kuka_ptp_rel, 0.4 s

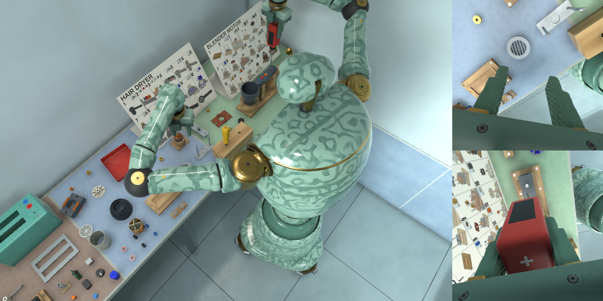R joints 130 47 -100 92 -114 127 -98, 494 -271 1153, 0 0 -100, -99 -14 0, 42. L joints 109 65 -85 123 144 -123 61, 401 280 1047, 0 0 -100, -66 -75 0, 46. Torso joints 297. Base. Camera -239 529 2029, 41 -29 -86, -63 -78 -4

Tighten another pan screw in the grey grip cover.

R: PTP_REL {A1 -0.28, A2 0.85, A3 -0.65, A4 -0.27, A5 -0.38, A6 -0.32, A7 -0.80}
R: GRIP(31.6)
